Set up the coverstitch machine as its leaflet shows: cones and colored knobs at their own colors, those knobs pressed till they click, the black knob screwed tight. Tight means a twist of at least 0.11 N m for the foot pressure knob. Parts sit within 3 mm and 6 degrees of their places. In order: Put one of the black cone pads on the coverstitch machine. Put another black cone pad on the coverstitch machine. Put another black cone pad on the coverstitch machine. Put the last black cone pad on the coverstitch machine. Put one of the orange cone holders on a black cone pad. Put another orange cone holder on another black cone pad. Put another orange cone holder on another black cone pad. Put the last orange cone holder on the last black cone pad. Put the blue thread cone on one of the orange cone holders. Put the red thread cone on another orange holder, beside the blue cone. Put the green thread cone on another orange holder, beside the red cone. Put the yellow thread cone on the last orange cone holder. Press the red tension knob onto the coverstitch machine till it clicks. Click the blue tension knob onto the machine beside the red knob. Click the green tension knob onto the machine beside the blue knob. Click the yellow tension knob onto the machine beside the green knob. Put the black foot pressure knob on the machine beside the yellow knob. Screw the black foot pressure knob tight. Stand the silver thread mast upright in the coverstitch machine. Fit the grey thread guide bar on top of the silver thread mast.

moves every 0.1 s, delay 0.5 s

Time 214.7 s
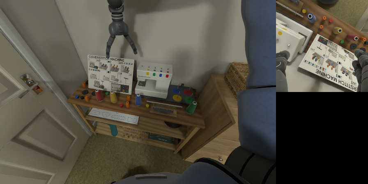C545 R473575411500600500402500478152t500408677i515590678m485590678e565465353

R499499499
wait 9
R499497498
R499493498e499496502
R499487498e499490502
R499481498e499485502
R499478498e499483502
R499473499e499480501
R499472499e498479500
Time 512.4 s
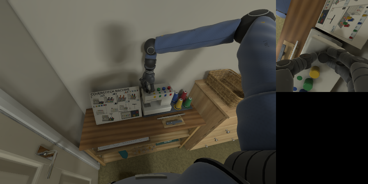C545 R520650401500600500430500571023t500477676i515522678m485523678e615528367

R499498500500450500500
R500498501500451500500t500498501e497491499
R500499501500451500500t500497501
R499498500501451500500e494491500
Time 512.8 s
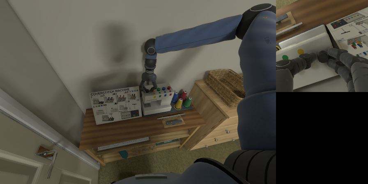C545 R520650401500600500401500515024t500476676i515523678m485523678e614524367

R498498499501451500500t500499500
R498499499500451500500t500501500e494491500
R498498499500450500500t500501500
R498498499501450500500
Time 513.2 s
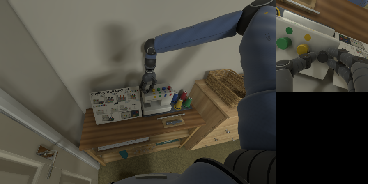C545 R520650402500600500416500445025t500476676i515524678m485524678e612520367

R498499498500451500500e493490500
R498499499500451500500
R497497499501451500500
R498498498501463500500e494493500
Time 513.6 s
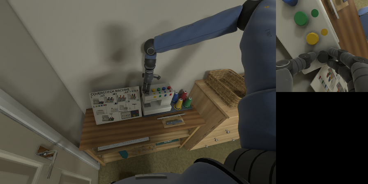C545 R520650402500600500484500401026t500475677i515524678m485524678e609514367

R499498498500483499500
hold
R499499499
Rt500501500i500499500
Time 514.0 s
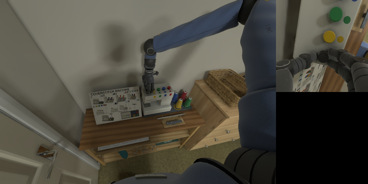C545 R519650402500600500546500411026t500475677i515524678m485524678e607511366

R499499499500502501500t500505500i500495500m500496500
R499499499500505501500t500505500e507512501
R500499499500512500500t500505500i500495500m500496500e512521502
R500499499500521500500t500501500i500499500m500495500
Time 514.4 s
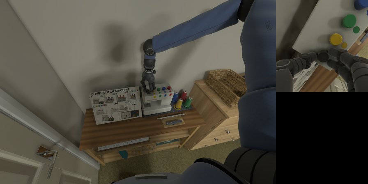C545 R519650402501600500566500425026t500475677i515524678m485524678e605508366

R500499499500532500500t500503499i500497499m500498500
R500498499500542500500t500507497i500495498m500496498
R500499498500547500500t500511496i500492497m500492497
R500499498500549500500t500511496m500492497e505512501
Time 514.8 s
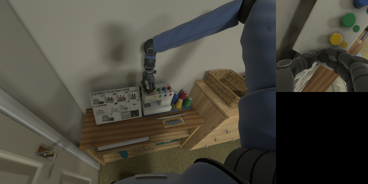C545 R519650402500600500562500422019t500479677i515521679m485521678e606510366

R500498498500549500500i500494498
R499498498500549500500
R499498498500550500500i500496498e504512501
R499498498500549500500e501502500
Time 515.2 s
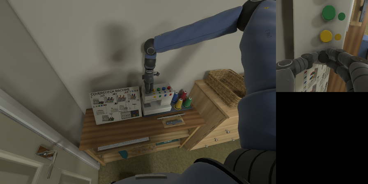C545 R520650402499600500506500400016t500480676i515518678m485520678e611518367

R497498499500546500500t500510496i500498499m500488496
R498499499500490500500
Ri500501501m500489497
Rm500488496
